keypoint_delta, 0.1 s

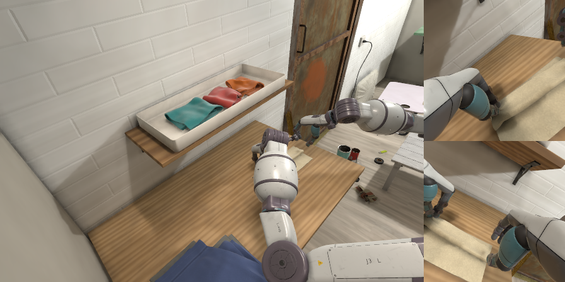R 367 746 909, -17 98 4, -62 -14 77, 38, tips 21 29 153, 30 87 155, 5 87 154. L 158 800 803, 8 99 -6, 49 -10 -86, 0, tips 18 -47 154, 30 -58 153, 7 -64 155. Base. Camera 844, -7 61 79, 99 11 0

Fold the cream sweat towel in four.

R500500499503500498497499505t500500500i500500500m500500500 L506484487499500504498500504t508463484i499520491m500512494 B500500500
